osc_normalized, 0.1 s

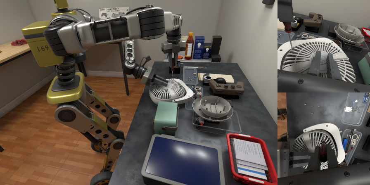R 514 -94 913, 0 0 -100, 100 -8 0, 14. L 450 -153 843, 80 -46 -38, -49 -87 0, 16. Base. Camera 184 -796 1271, 15 81 -57, 97 -24 -8

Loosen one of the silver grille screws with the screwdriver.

[0.002, -0.001, 0.003, -0.007, -0.004, -0.362, 0.99, 0.000, 0.000, 0.000, 0.000, 0.000, 0.000, 0.72, 0.000, 0.000, 0.000]
